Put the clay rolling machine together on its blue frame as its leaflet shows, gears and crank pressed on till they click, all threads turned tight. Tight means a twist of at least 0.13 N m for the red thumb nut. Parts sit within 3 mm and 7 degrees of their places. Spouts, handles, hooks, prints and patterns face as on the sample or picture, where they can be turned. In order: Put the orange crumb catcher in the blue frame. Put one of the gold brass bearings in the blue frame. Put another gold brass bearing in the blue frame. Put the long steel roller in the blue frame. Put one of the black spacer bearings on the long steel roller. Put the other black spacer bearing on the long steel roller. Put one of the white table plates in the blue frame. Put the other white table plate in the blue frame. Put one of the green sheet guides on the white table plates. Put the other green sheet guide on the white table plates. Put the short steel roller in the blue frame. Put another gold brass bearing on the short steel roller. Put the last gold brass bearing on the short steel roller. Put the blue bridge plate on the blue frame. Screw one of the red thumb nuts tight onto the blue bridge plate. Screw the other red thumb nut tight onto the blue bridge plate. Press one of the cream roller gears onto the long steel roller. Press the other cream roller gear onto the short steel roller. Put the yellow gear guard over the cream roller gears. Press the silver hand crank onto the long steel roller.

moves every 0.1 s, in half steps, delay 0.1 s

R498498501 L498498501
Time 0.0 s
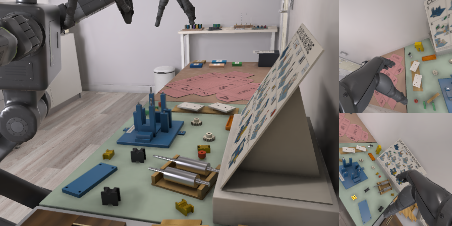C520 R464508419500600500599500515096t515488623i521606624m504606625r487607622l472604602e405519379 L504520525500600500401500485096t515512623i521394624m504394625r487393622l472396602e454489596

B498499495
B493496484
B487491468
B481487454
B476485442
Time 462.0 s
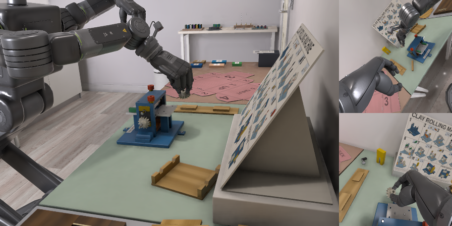C520 R506565482520591535588499453003t515533624i517558625m506544567r491540560l480538555e415527419 L465531546500600500425500566029t515475624i523431626m506431625r490460566l479461559e444493641

R462476461534494486500
R462478461534494486500e421516448
R460480462536494484500e420512453
R462480464534494486500
R462484464534494486500
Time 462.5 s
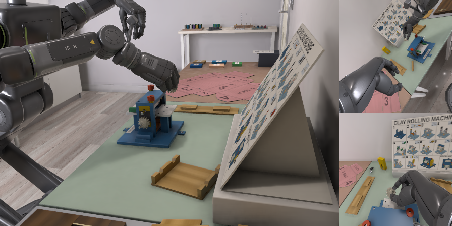C520 R496559473529571564590502457003t515533624i517558625m506544567r491540560l480538555e394531405 L465531546500600500425500566029t515475624i523431626m506431625r490460566l479461559e444493641

R463482466536496484500
R463486466534496486500
R462488464534494486500
R463492466534494486500
R468496469532496485500e448526495
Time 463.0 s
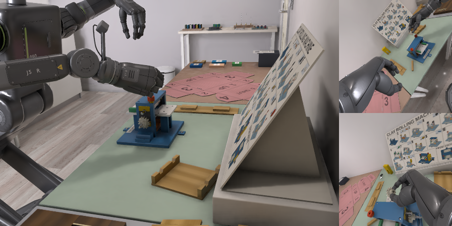C520 R486554464533542584593503462003t515533624i517558625m506544567r491540560l480538555e375533399 L465531546500600500425500566029t515475624i523431626m506431625r490460566l479461559e444493641

R472498474529496488500e452556504
R471506477527496489500e456572512
R473514478527496486500e458582521
R473522478527496486500e461590531
R474542477524496489500e465602546
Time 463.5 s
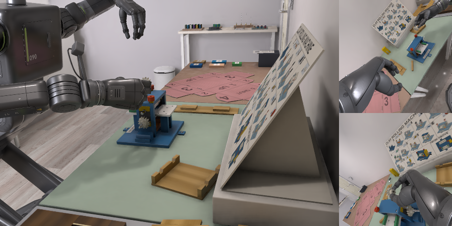C520 R479555456534514593594501466003t515533624i517558625m506544567r491540560l480538555e363552403 L465531546500600500425500566029t515475624i523431626m506431625r490460566l479461559e444493641

R477564480521496491500e471610561
R484574490515498493500e482592558
R493570498
R498554501
R500538503
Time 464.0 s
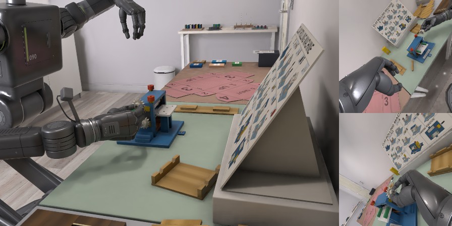C520 R475572453532500595595500468003t515533624i517558625m506544567r491540560l480538555e359572415 L465531546500600500425500566029t515475624i523431626m506431625r490460566l479461559e444493641

R498520501
R498506501
hold
hold
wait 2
R500496503
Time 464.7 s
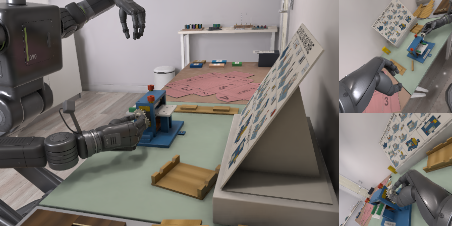C520 R475576453532500595595500468003t515533624i517558625m506544567r491540560l480538555e359574417 L465531546500600500425500566029t515475624i523431626m506431625r490460566l479461559e444493641

hold
R501498502
hold
hold
R500498503496500488500
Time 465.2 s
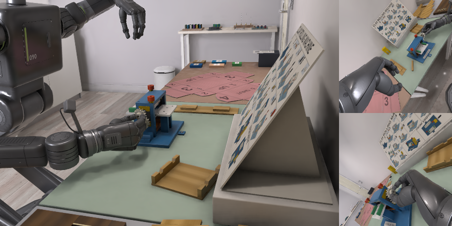C520 R475576453532500595595500468003t515533624i517558625m506544567r491540560l480538555e359574417 L465531546500600500425500566029t515475624i523431626m506431625r490460566l479461559e444493641

R502498503491500476500
R504500505492498473500
R505500506493498478500
R503500510496500488500
R501498512
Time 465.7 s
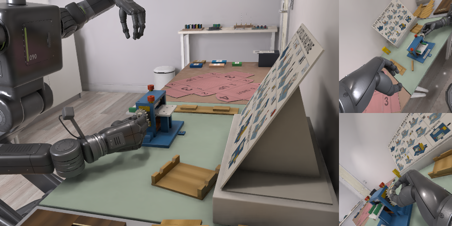C520 R476576455532500595593480469003t515533624i517558625m506544567r491540560l480538555e362582425 L465531546500600500425500566029t515475624i523431626m506431625r490460566l479461559e444493641

R503496513
R502496516
R504498518
R504498518
R504498512499500498500
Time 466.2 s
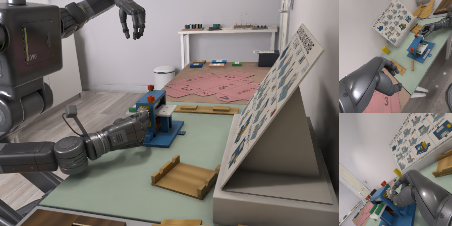C520 R477576459532500595593481469003t515533624i517558625m506544567r491540560l480538555e363583426 L465531546500600500425500566029t515475624i523431626m506431625r490460566l479461559e444493641

R501498504
hold
Rl500499500
hold
R501498507
R503498513
R504498518t501510497
R506498523
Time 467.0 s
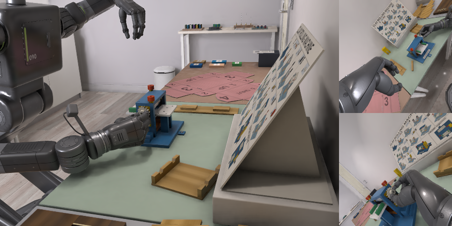C520 R477576459532500595593480469003t515532624i517557625m506544567r491540560l480537555e363583426 L465531545500600500425500566029t515475624i523431626m506431625r490460566l479461559e444493640

R507498528 L501500504
R506498531
R506498531
Rt501507499
hold
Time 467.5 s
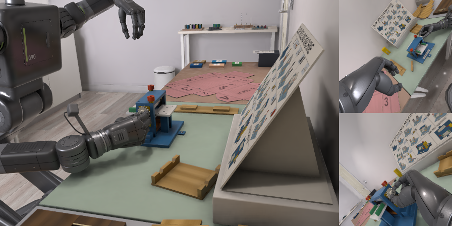C520 R478576459532500595593480469004t514531624i517556625m506544567r491540560l480537555e363583426 L465531545500600501425500566029t515475624i523431626m506431625r490460566l479461559e444493641

hold
hold
R505500532
R503500530e502502503
R503500523
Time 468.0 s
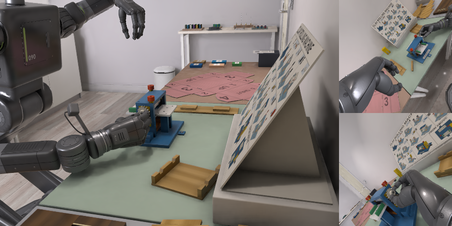C520 R478576459532500595593480469004t514530624i517555625m506544567r491540560l480537555e363582425 L465531545500600501425500566029t515475624i523431626m506431625r490460566l479461559e444493641

R500500516
R497500510
R498500504
R497500500
R496500498t501505499
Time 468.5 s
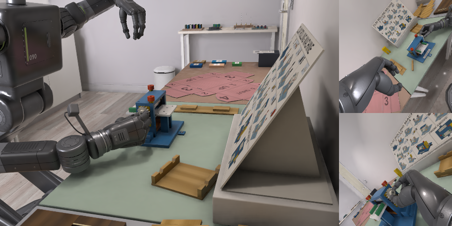C520 R478576459531500595593480470005t514529624i518555625m506544567r491540560l480537555e363582425 L465531546500600500424500566029t515475624i523431626m506431625r490460566l479461559e444493641

R496500498t501506499
hold
hold
Rt500503499i500494498
Rt500500499i500499500
Rt500499500i500501500
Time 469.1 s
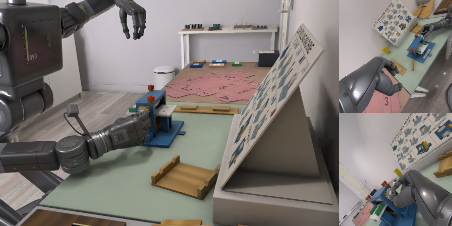C520 R478576458532500595593480469006t514529625i517556625m506544567r491540560l480537555e363582425 L465531546500600500425500566029t515475624i523431626m506431625r490460566l479461559e444493641

Rt500498500i500501499
Rt500497500i500501499
Rt500497500i500502499
R499498498t500496500i499508500m500500502r500500502l500501501
Rt501499500i498510500m500501503r499501503
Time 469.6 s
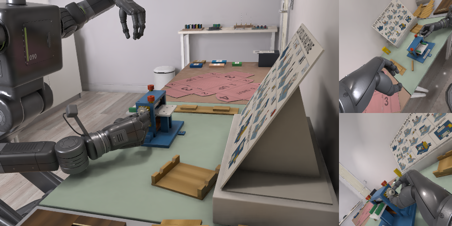C520 R477576458532500595593480469011t514526624i517559625m506544567r491540560l480537555e363582425 L465531546500600500425500566029t515475624i523431626m506431625r490460566l479461559e444493641

Rt501501500i498507501m500501504r499500504l500502503
Rm500501503r499501503
Rr500500502l500501502
Ri500499500m500500502r500500502
Rl500500501
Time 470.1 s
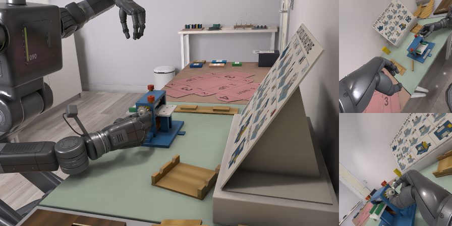C520 R477576458532500595593480469015t515526624i515568626m507545572r490540565l479539559e363582425 L465531546500600500425500566029t515475624i523431626m506431625r490460566l479461559e444493641

hold
Rm500499501r500500501
R497496492
R493494478m500499501
R491486472498500501500m500500501
R490472475494498502500
R492464481486496501500
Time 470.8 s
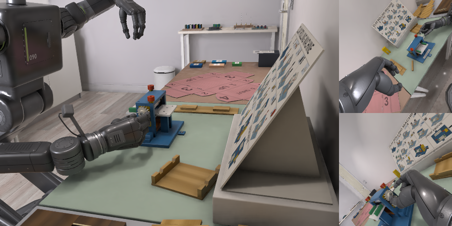C520 R476573453531502595593480470014t515526624i515567626m507544574r490540566l479539559e361579422 L465531546500600500425500566029t515475624i523431626m506431625r490460566l479461559e444493641

R495464484474496503500
R494468487465494504500
R496470488461492505500
R496470488461492505500
R494472489464494506500e504430456
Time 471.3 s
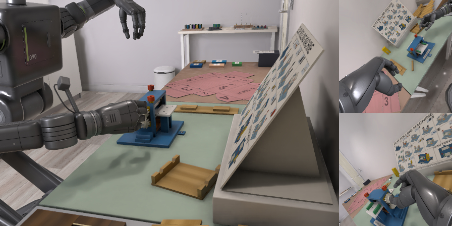C520 R474566449525532591596476483014t515526624i515567626m507544574r490540566l479539559e362564409 L465531546500600500425500566029t515475624i523431626m506431625r490460566l479461559e444493641

R494472489464494506500
R494474489462494504500
R495474491462494504500
R495474491464494506500
R494474492464492506500
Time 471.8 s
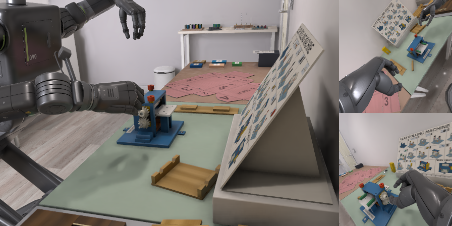C520 R473561445518563576597477496014t515526624i515567626m507544574r490540566l479539559e364548401 L465531546500600500425500566029t515475624i523431626m506431625r490460566l479461559e444493641

R495476494462492507500
R497476492461494505500
R495476494462494504500
R495476494464492506500
R495476494464492506500
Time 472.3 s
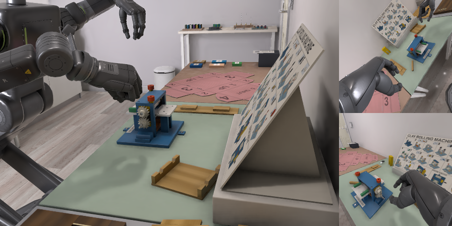C520 R472556442509586550598483510014t515526624i515567626m507544574r490540566l479539559e370540399 L465531546500600500425500566029t515475624i523431626m506431625r490460566l479461559e444493641

R495478494464494506500
R493478495462494504500
R493478495462492504500
R493478495462492507500
R496480495464494506500
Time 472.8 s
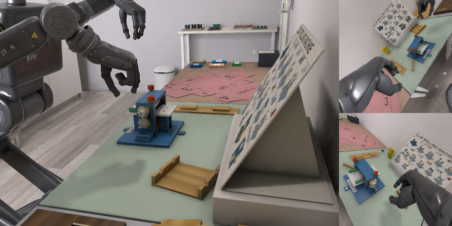C520 R470551438503598517598494521014t515526624i515567626m507544574r490540566l479539559e378535400 L465531546500600500425500566029t515475624i523431626m506431625r490460566l479461559e444493641

R496480495468494505500
R495486497477496503500
R497492500488498501500
hold
hold
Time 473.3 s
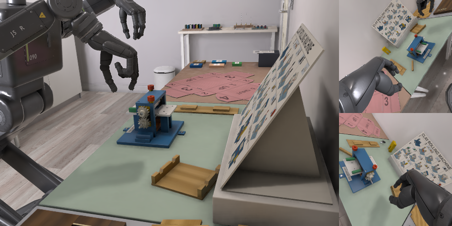C520 R470548437500600500597500524014t515526624i515567626m507544574r490540566l479539559e382533401 L465531546500600500425500566029t515475624i523431626m506431625r490460566l479461559e444493641

hold
B501500497
B505501487
B511503472
B518504458
B522505447
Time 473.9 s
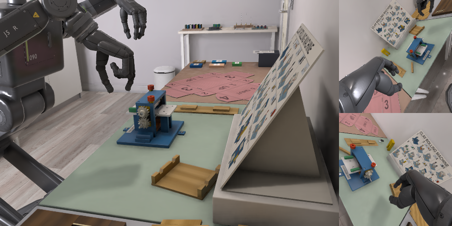C520 R466548431500600500598500518014t515526624i515567626m507544574r490540566l479539559e376533399 L468531540501600500429500570029t515475624i523431626m506431625r490460566l479461559e457493634

B526505438
B528506431
B529506428
B529505429
B528505431
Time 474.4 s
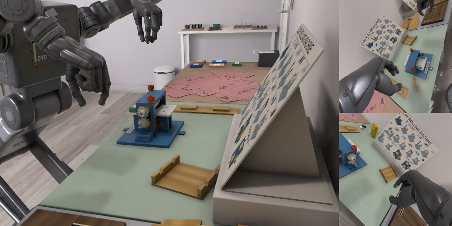C520 R453548406500600500600500493014t515526624i515567626m507544574r490540566l479539559e356533398 L482531511500600500448500586029t515475624i523431626m506431625r490460566l479461559e494493604

B525505438
B521504448
R495496504 B517504458
B512503472
B506501486
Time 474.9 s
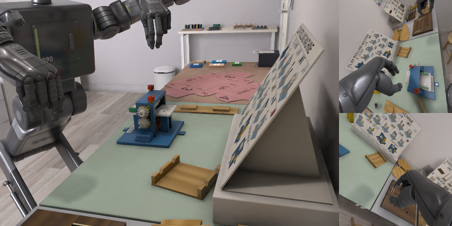C520 R437549388500600500596500473014t515526624i515567626m507544574r490540566l479539559e342532400 L486531486500600500467500594029t515475624i523431626m506431625r490460566l479461559e515493578

hold
hold
hold
hold
hold
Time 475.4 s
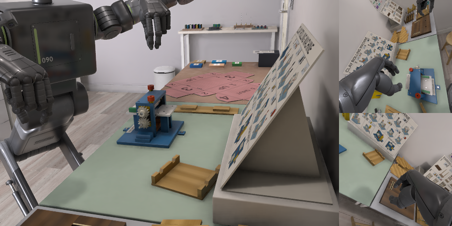C520 R435548388500600500596500472014t515526624i515567626m507544574r490540566l479539559e342533400 L486531484500600500468500595029t515475624i523431626m506431625r490460566l479461559e516493577

hold
hold
hold
R497494512500492500500 L508492504500502500500t500504500i500496499m500496500
R496494524500484500500 L521488504499506498500t500510500i500490499m500491500
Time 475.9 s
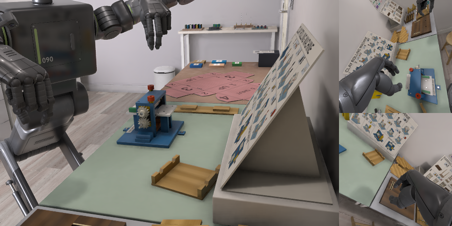C520 R435548388500600500597500474014t515526624i515567626m507544574r490540566l479539559e342533400 L487530484500600500468500595030t515476624i523431626m506430625r490460566l479461559e516493577

R493506536500474500500 L541496506498514497500t500515500i500485500m500486500
R491520547500466500500 L557510508499520496500t500517500i500483500m500483500
R491528553500462500500 L572520507499524496500
R489530554500462500500 L580526508499526496500
R489532554500462500500 L584530510499528496500
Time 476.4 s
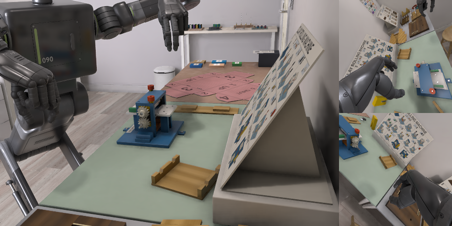C520 R433554400500600500600500505014t515526624i515567626m507544574r490540566l479539559e338535401 L504534485503600499487501599069t515495624i523411625m506411625r490460566l479461559e516503585

R491534553500462500500 L587532510498530494500
R491534550502462499500 L589532509498530494500
R490534551502462499500 L589532509498530494500
R490534551500462500500 L589532509497530492500e503514498
R490532551500462500500 L589532509497530492500e505508491
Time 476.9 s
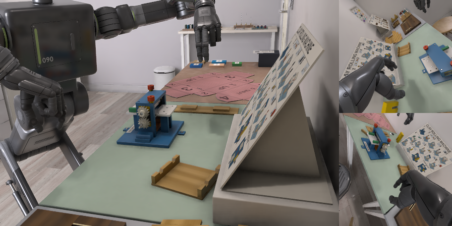C520 R431564414500600500592500540014t515526624i515567626m507544574r490540566l479539559e336539403 L529543488507600496515503599070t515496624i523411625m506410625r490460566l479461559e516510588

R491526543500468500500 L589532509498530494500e508508481
R492520532501476502500 L590534508498530494500
R495510517 L587532508498530494500
L587532510499530493500
R498498501500500500500 L583530509498530491500
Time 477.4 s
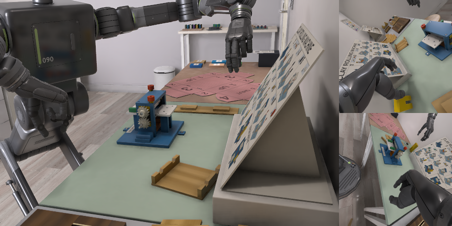C520 R430569421500600500583500556014t515526624i515567626m507544574r490540566l479539559e337542403 L553553490510599492542504591070t515496624i523411625m506410625r490460566l479461559e520513578

L580530508497528492500
L575528508498524494500
L565528508499520496500
L542524505499514496500
L525520503499508496500
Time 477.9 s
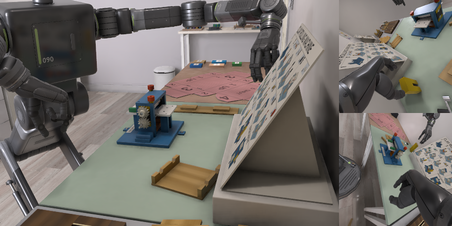C520 R430569421500600500583500556014t515526624i515567626m507544574r490540566l479539559e338542403 L572561491511599487560504580070t515496624i523411625m506410625r490460566l479461559e523517561

L510508503500504497500
L501500502
hold
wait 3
L498496501
R497500500
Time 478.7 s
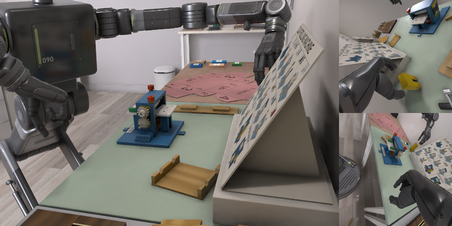C520 R430568421500600500583500556014t515526624i515567626m507544574r490540566l479539559e337542403 L573563492512598487562503579070t515496624i523411625m506410625r490460566l479461559e523517558

hold
hold
hold
L500510503
L500524503e500504497
L500532503
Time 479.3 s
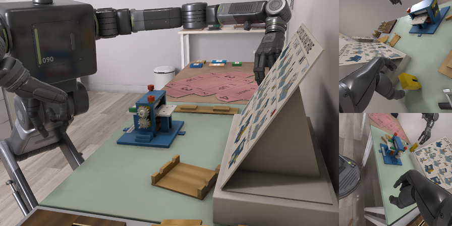C520 R430569421500600500583500556014t515526624i515567626m507544574r490540566l479539559e337542403 L574565492512598487562503579070t515496624i523411625m506410625r490460566l479461559e523518558

L498530501502500499500
L497528502
L498522501
L498512501
hold
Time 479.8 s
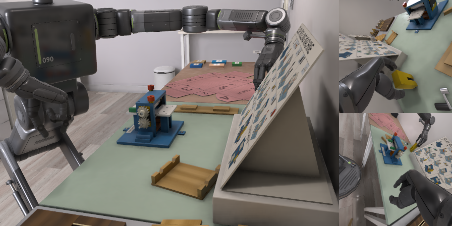C520 R430569421500600500583500556014t515526624i515567626m507544574r490540566l479539559e337542403 L574573492512599488562502579070t515496624i523411625m506410625r490460566l479461559e523521558

hold
Lt500496500i500504500m500503500
Lt500494500i500506500m500505500
Lt500494500i500506500m500505500
Lt500495500i500506500m500505500
Lt500495500i500505500m500505500
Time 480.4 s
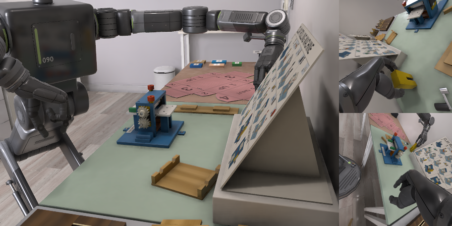C520 R430569421500600500583500556014t515526624i515567626m507544574r490540566l479539559e337542403 L574573492512599488562502579059t515490624i523417625m506415625r490460566l479461559e523521558

Li500505500m500505500
Lt500496500i500505500m500505500
Lt500496500i500504500m500505500
Lt500501500i500501500m500505500
Li500499500m500501500
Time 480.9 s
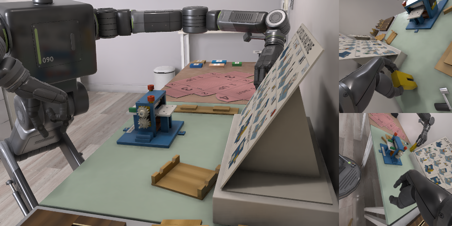C520 R430569421500600500583500556014t515526624i515567626m507544574r490540566l479539559e337542403 L574573492512598488562502579049t515486624i523423625m506423625r490460566l479461559e523521558

Lt500491499i500503500m500503499r500500499l500500499
Lt501481497i500508499m500506498r500500497l500500497
Lt502475495i499511498m500510497l501500497
Lr500500497
Lt501477495i499513498m500512497r500500497l501499498
Ll501499498
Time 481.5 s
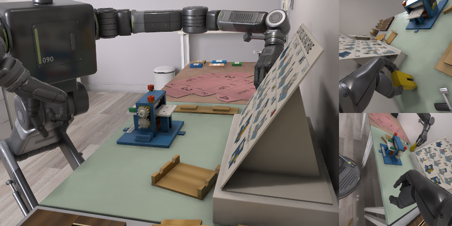C520 R430569421500600500583500556014t515526624i515567626m507544574r490540566l479539559e337542403 L574573492512599488562502579045t515484624i523423625m506423625r490460563l479461556e523521558

Lr500500497l500500498
Ll501502500
hold
hold
Ll501501501
Lt502477495
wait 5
L497490500
L497482500
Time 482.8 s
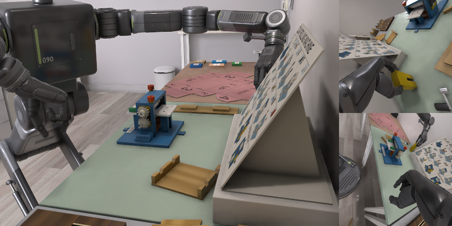C520 R430569421500600500583500556014t515526624i515567626m507544574r490540566l479539559e337542403 L574573492512599488562502579045t515484624i524424625m507423625r490460560l480462556e523521558

L498468501
L496458501500498500500
L483450498500492500500
L471448492500484500500
L455450487500474500500
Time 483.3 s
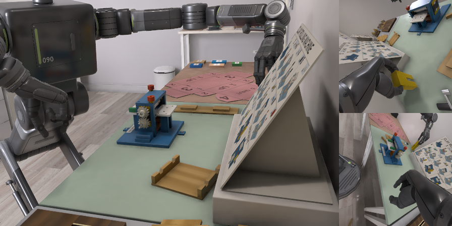C520 R430569421500600500583500556014t515526624i515567626m507544574r490540566l479539559e337542403 L572563491513599489558502581045t515484624i524424625m507423625r490460560l480462556e523516564

L441456483500468500500e489476567
L434460481500464500500e485478565
L431464478498462501500e485480555
L431468478498462501500
L433472479498464501500
